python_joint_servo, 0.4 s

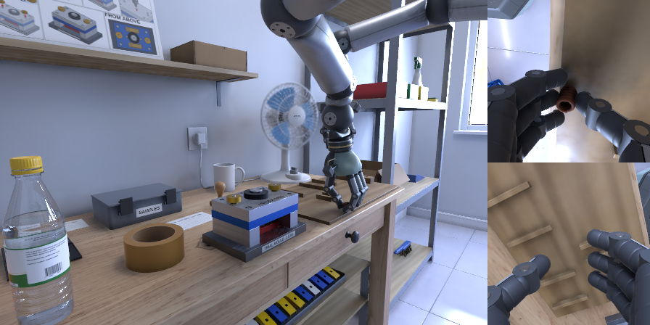R joints 120 50 -131 96 -71 17 -27, 544 -369 931, -1 0 -100, -93 36 1, 36, tips 0 -27 145, 23 26 146, 0 26 147, -23 26 146. L joints 89 -19 -113 70 -59 10 1, 430 -211 790, -6 -14 -99, 100 -1 -6, 13, tips 0 14 144, 23 -10 145, 0 -16 147, -23 -10 145. Torso joints 700. Base. Camera 116 492 1017, 69 -70 -15, -71 -70 -2
right.servo_j([2.099, 0.866, -2.291, 1.674, -1.238, 0.302, -0.469])
right.gripper.move(0.036)
right.move_thumb(0.000, -0.027, 0.145)
right.move_index(0.023, 0.026, 0.146)
right.move_middle(0.000, 0.026, 0.147)
right.move_ring(-0.023, 0.026, 0.146)
left.servo_j([1.558, -0.327, -1.975, 1.227, -1.037, 0.176, 0.020])
left.gripper.move(0.013)
left.move_thumb(0.000, 0.014, 0.144)
left.move_index(0.023, -0.010, 0.145)
left.move_middle(0.000, -0.016, 0.147)
left.move_ring(-0.023, -0.010, 0.145)
torso.move(0.700)
base.move(0.000, 0.000, 0.000)

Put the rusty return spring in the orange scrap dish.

right.servo_j([2.097, 0.866, -2.291, 1.675, -1.236, 0.299, -0.467])
right.move_thumb(0.000, -0.028, 0.144)
left.servo_j([1.672, -0.279, -1.895, 1.324, -1.096, 0.228, 0.066])
left.gripper.move(0.000)
left.move_thumb(0.000, 0.009, 0.142)
left.move_middle(0.000, -0.007, 0.145)
torso.move(0.702)
